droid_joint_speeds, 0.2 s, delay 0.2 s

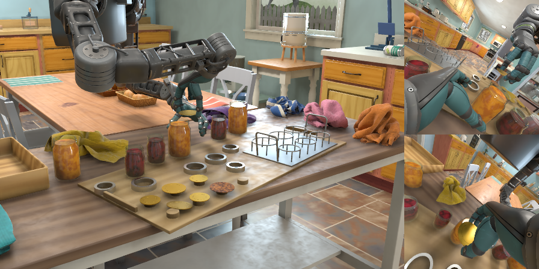R joints 37 52 -46 107 99 -104 -97, 374 -231 168, -1 1 -100, -82 57 2, 60, tips 15 9 125, 24 84 125, 6 83 125, -10 41 62. L joints -11 14 -41 109 32 -25 41, 342 -126 85, -9 -89 -44, -99 11 -1, 95, tips 15 8 124, 21 -102 125, 4 -102 125, -13 -103 122. Torso joints 464. Base. Camera 607 -1502 496, -14 94 -30, 99 15 1

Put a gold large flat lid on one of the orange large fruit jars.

[0.27, -0.05, -0.40, 0.08, 0.02, 0.00, -0.14, 0.41, 0.000, 0.000, 0.000, 0.000, 0.000, 0.000, 0.000, 0.000, 0.000, 0.000, 0.000, 0.000, 0.00, 0.00, 0.00, -0.01, 0.00, 0.01, 0.00, 0.01, 0.000, 0.000, 0.000, 0.000, 0.000, 0.000, 0.000, 0.000, 0.000, 0.000, 0.000, 0.000, 0.002, 0.000, 0.000, 0.00]
